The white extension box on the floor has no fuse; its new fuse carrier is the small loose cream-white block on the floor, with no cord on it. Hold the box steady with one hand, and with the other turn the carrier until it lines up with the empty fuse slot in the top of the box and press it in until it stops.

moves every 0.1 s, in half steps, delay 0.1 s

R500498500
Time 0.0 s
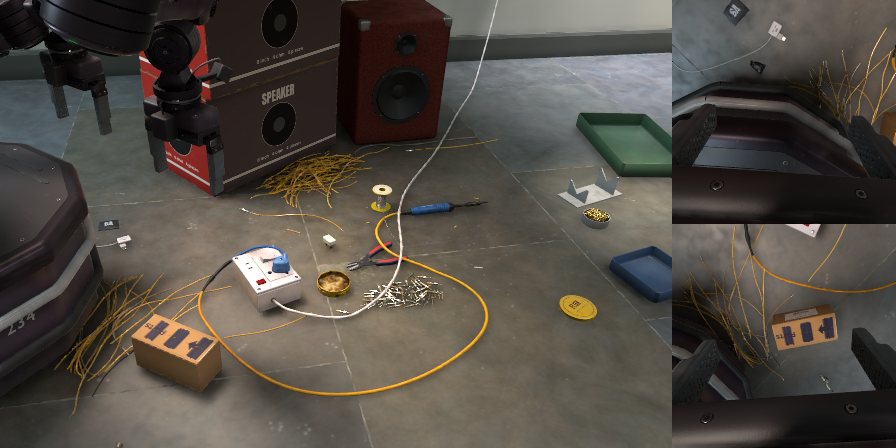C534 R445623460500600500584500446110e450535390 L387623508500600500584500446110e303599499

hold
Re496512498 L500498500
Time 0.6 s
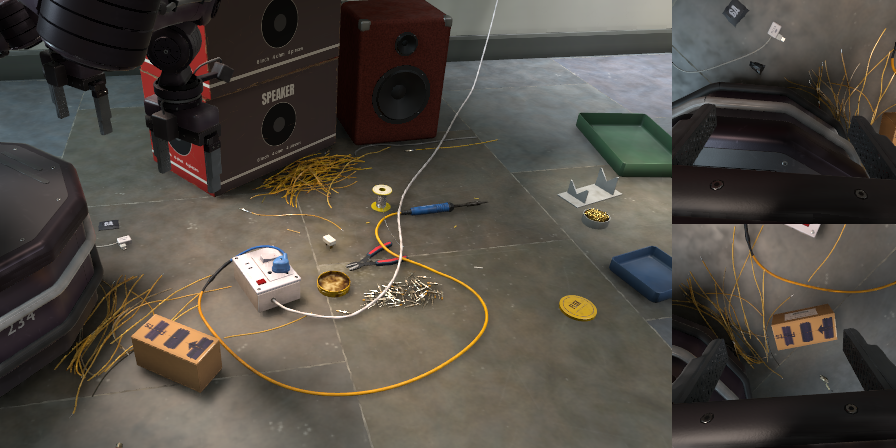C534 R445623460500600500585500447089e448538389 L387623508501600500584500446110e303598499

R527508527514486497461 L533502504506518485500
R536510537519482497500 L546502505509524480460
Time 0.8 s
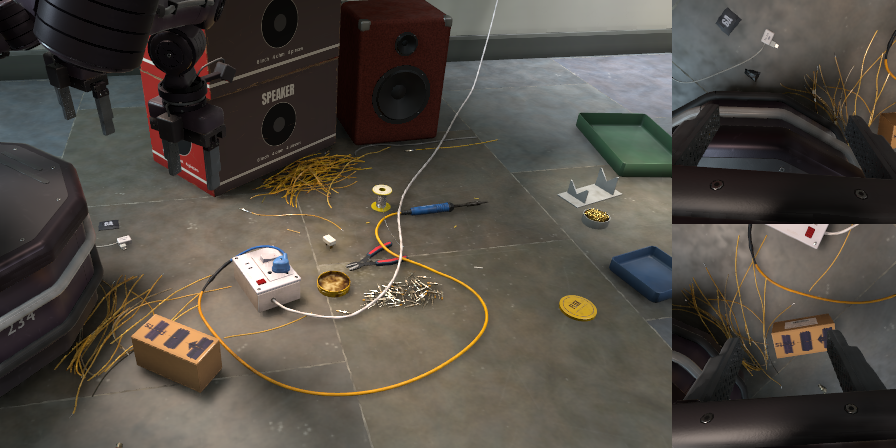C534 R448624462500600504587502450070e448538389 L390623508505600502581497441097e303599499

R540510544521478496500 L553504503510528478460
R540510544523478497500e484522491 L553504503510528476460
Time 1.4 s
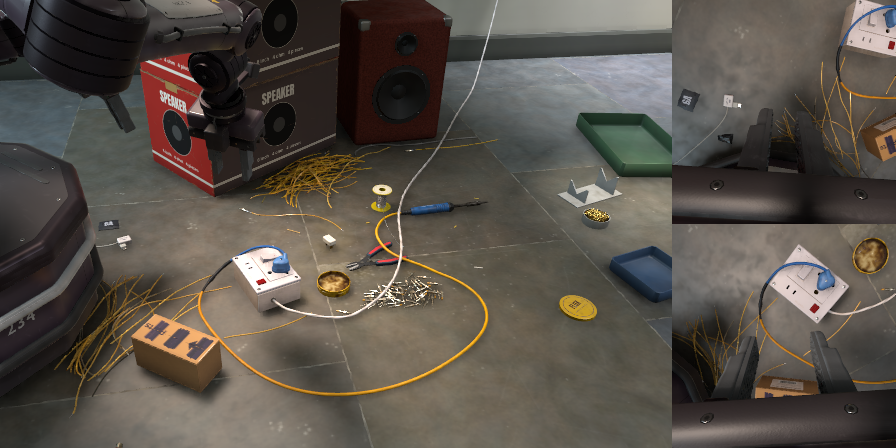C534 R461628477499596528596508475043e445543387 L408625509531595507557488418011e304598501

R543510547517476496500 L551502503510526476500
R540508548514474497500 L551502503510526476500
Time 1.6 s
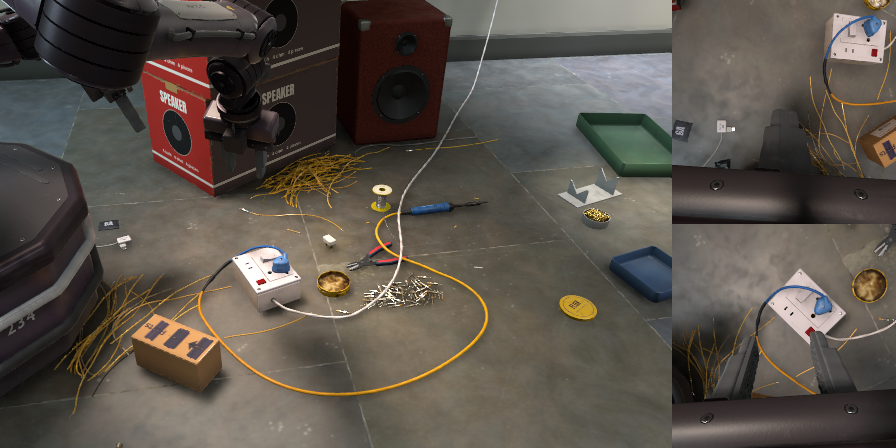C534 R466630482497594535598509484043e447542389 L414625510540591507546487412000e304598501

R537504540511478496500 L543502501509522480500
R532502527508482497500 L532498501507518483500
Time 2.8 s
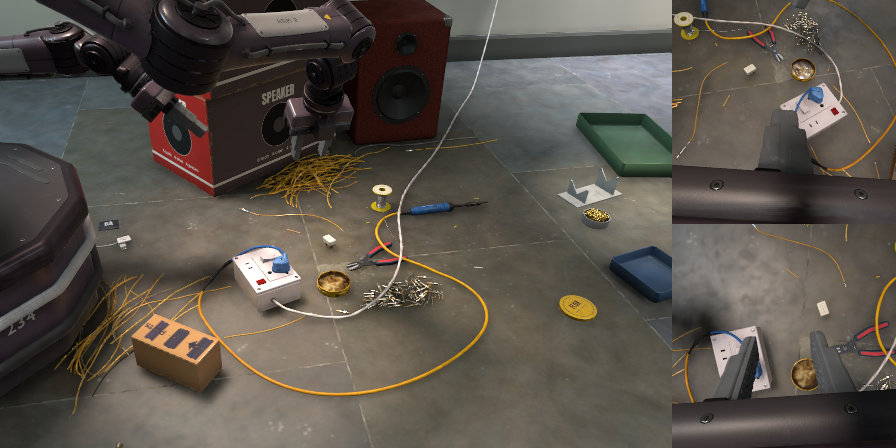C534 R492634508482592535591502541043e458557426 L443627510576564491490498401000e312596509

R536500537498478495500 L538498499509522480500
R527500529498482495500 L527498499506516485500
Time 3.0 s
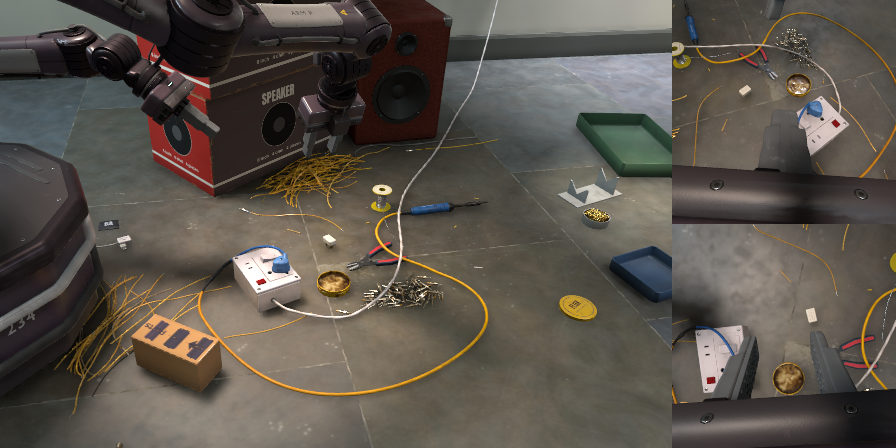C534 R496635513480592532587502550043e459556438 L448627510580559486480503402000e315595511

R521502522497486497500 L522498499505514489500
R519502521497488497500 L522498499505514489500
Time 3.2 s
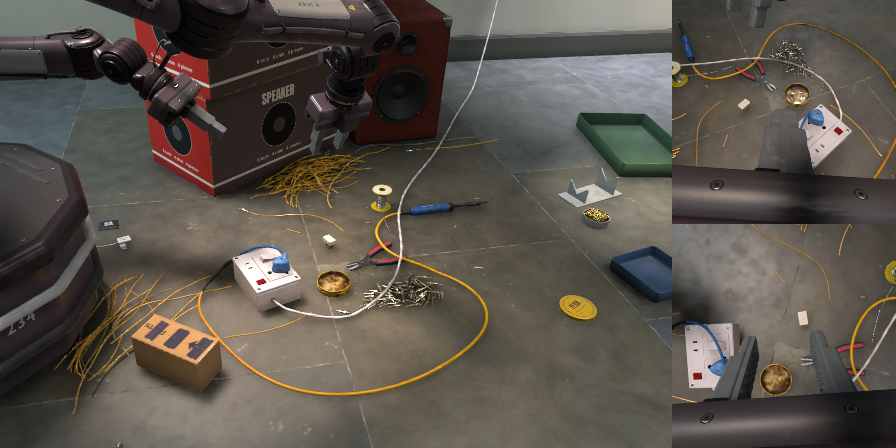C534 R499635516479593530583501556043e460554448 L451627510582555482475506403000e317594513

R512504518499490497500e485456589 L517498501504510491500
R505504513499494497500e486468562 L509498500502506494500
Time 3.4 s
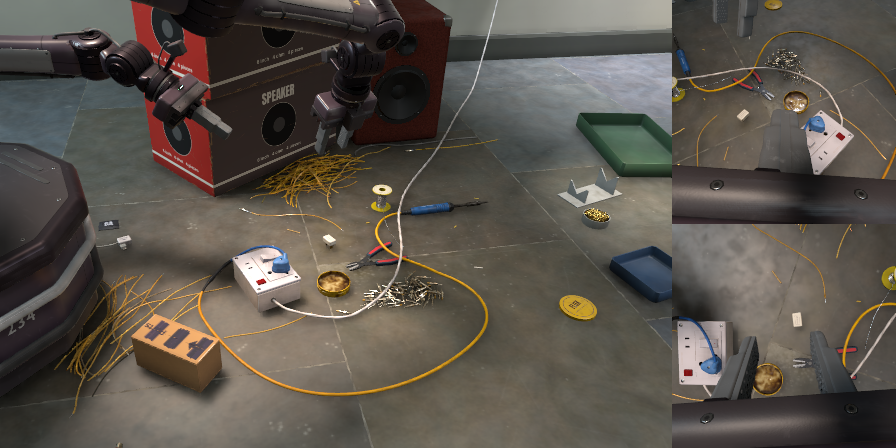C534 R501636519478593529581501559043e459550458 L454627510583552479470509405000e320593515

R512496503499496497500e486476548 L507498499502504496500
R517488501500496496500e489484536 L507498499502504496500
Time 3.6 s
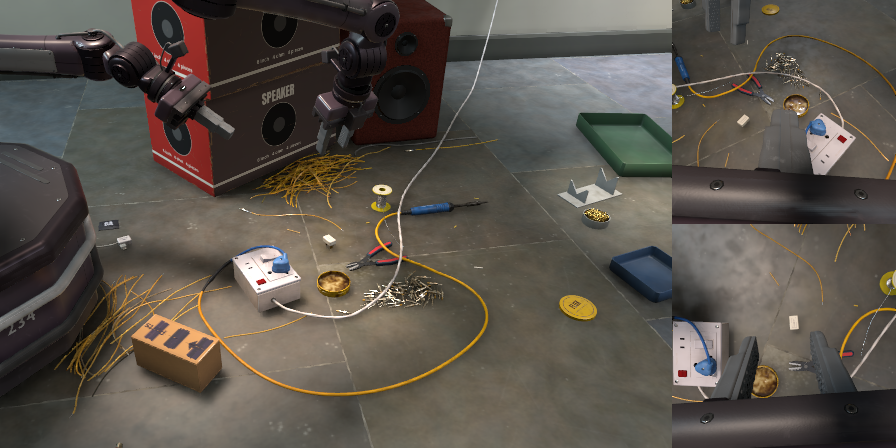C534 R502637520478593528579500561043e457546465 L455627510583551478469510406000e321593516

R514490504500496496500e495490517 L507498499502504496500
R505498504499496497500e500494504 L506500501502504496500
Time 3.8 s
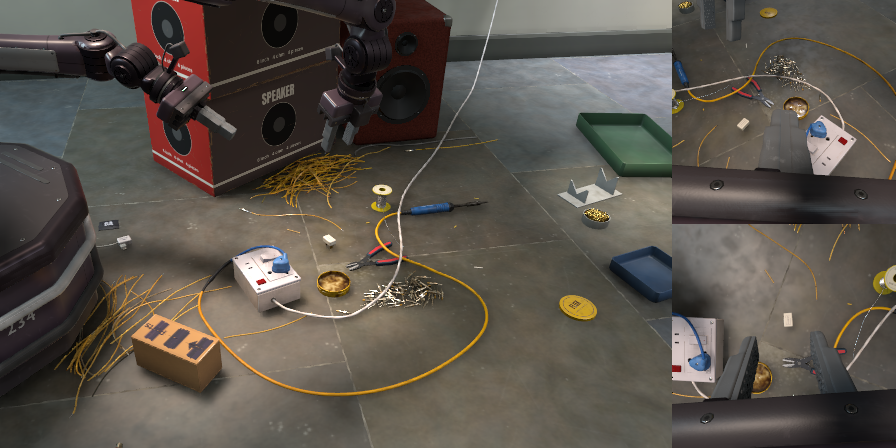C534 R504635521479594528578499562043e456544469 L456627510584550477467511406000e321592516

R498500499497496501500e502494501 L504498500502504496500
hold
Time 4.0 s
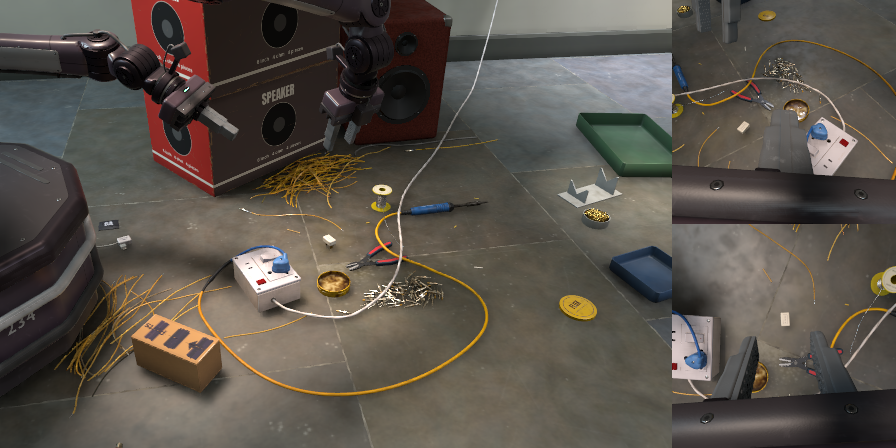C534 R505635521479594527577499563043e456543469 L456627510584549476466512407000e322591516

hold
hold
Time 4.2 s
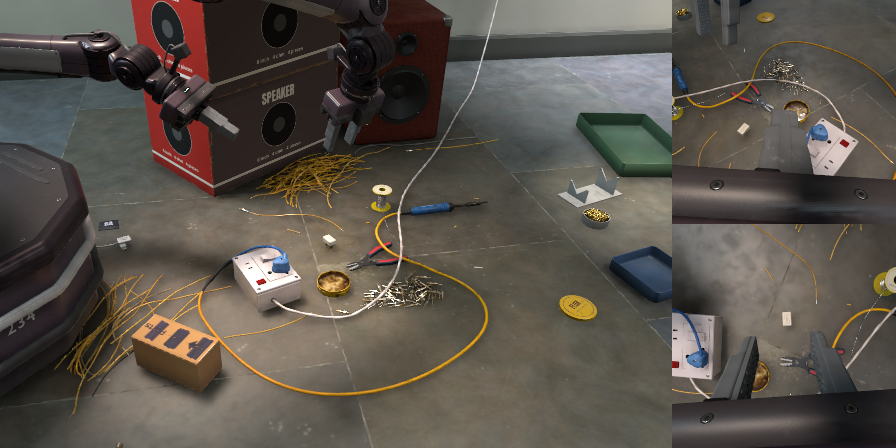C534 R505635521478594526577500564043e457542469 L457627510584549475466512407000e323591517

hold
R496498498
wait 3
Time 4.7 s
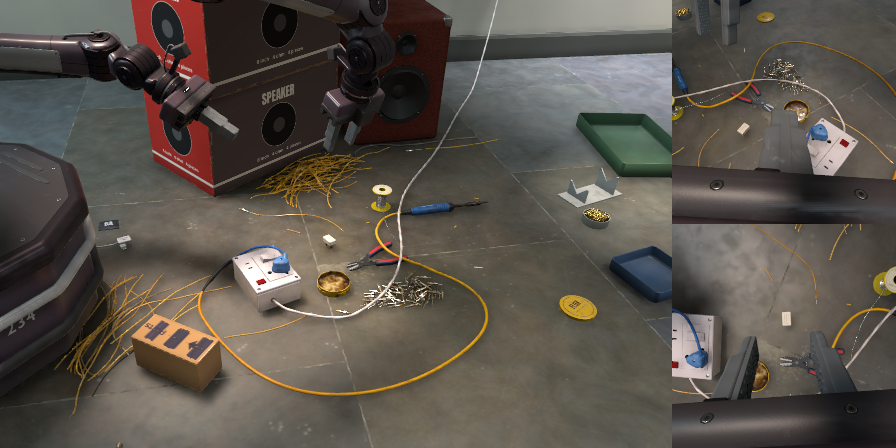C534 R505636521478594526577500564043e456542469 L457627510584549475466512407000e323591517

Le502496510
Le501488533
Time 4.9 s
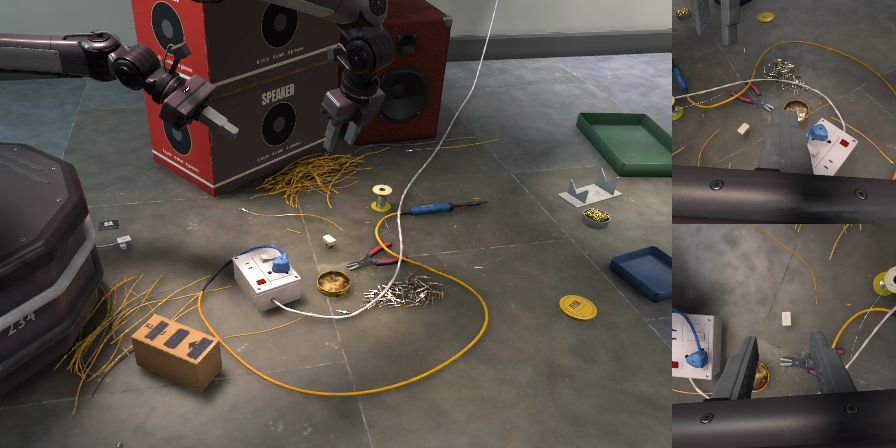C534 R505636521478594526577500564043e456542469 L456627510584549475466512407000e323591517

L500496500e501480553
Le501476557
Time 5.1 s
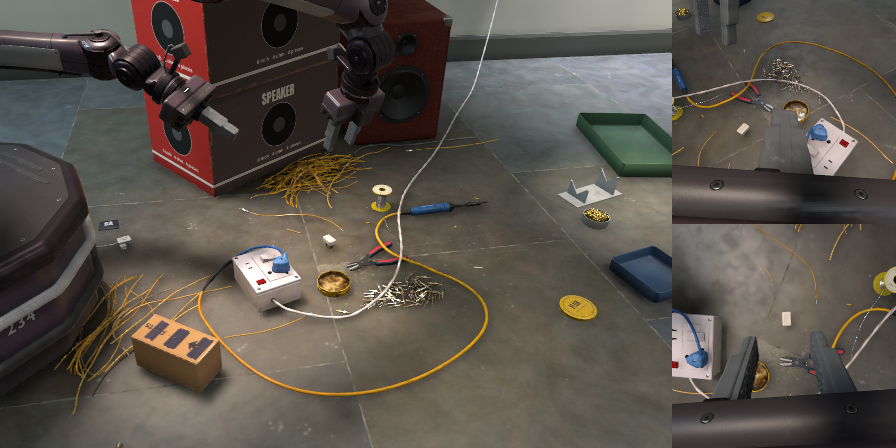C534 R505636521478594526577500564043e456542469 L457627510584549475466512407000e322590520

Le504472556
Le507468555
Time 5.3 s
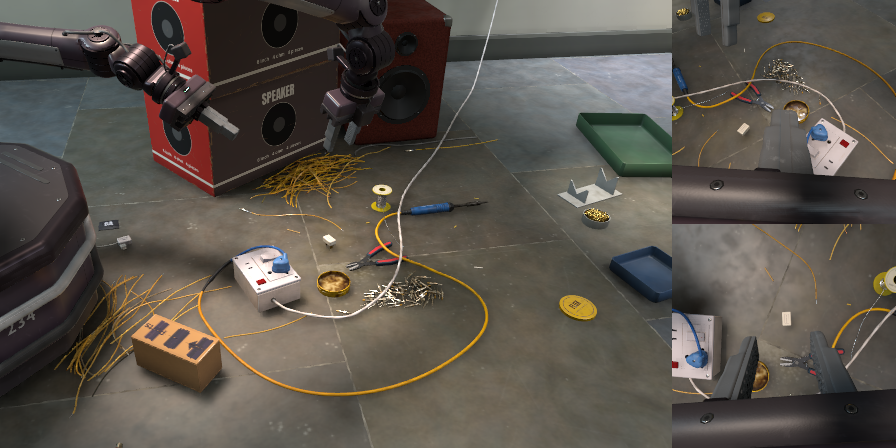C534 R505636521478594526577500564043e456542469 L457627510584549475466512407000e322588526

Le510464552
Le512462549
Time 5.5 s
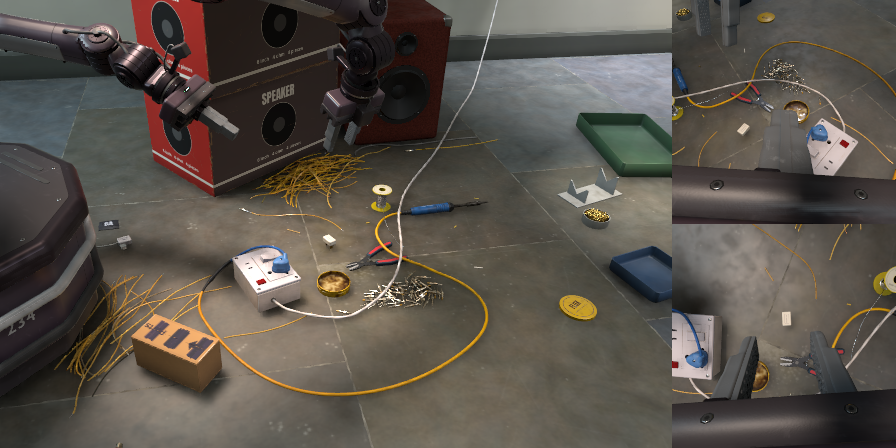C534 R505636521478594526577500564043e456542469 L457627510584549476466512407000e323584532

Le516460544
Le517458540
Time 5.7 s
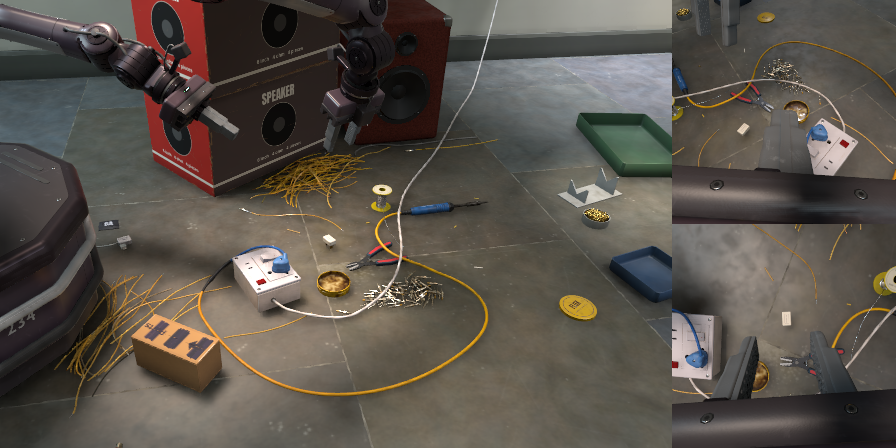C534 R505636521478594526577500564043e456542469 L457627510584548475466512407000e324580538

Le521454537
Le522454534
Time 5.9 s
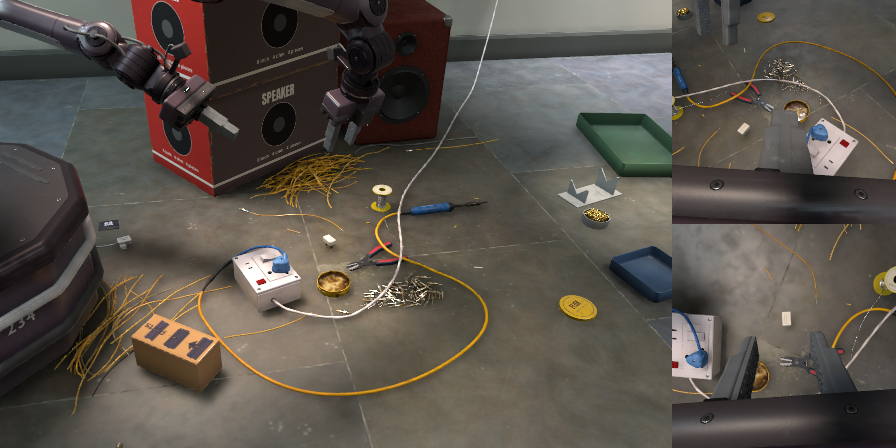C534 R505636521478594526577500564043e456542469 L457627510584549475466512407000e326576542

Le517466521
L498498499
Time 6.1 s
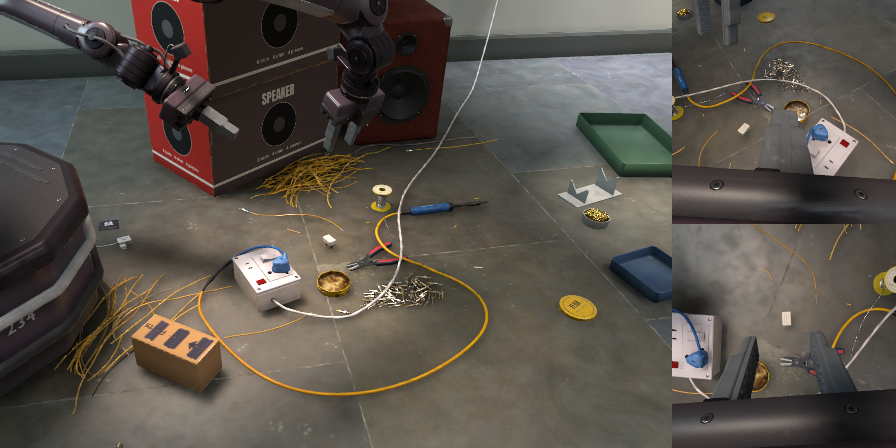C534 R505636521478594526577500564043e457542469 L457627510584549476466512407000e328571546

hold
hold
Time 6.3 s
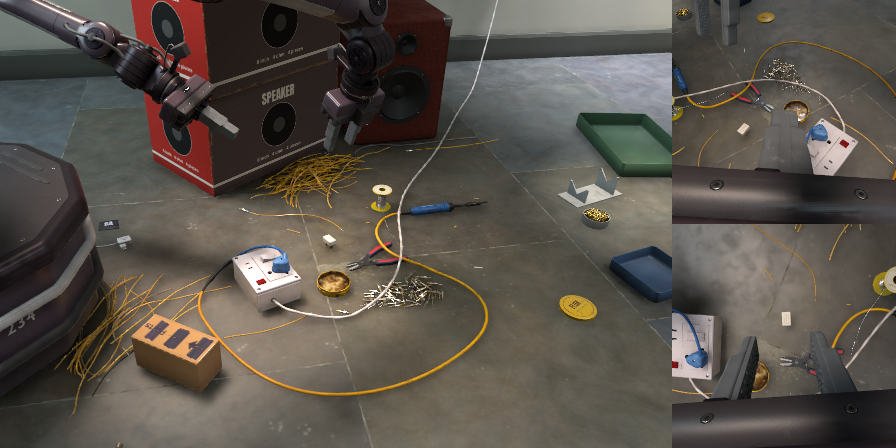C534 R505635521478594526577500564043e456542469 L456627510584548475466512407000e329569547

R496498498 L500500500
R496506498e499512502 L500508500e503508499
R496518498e500524500 L498518499e502520501
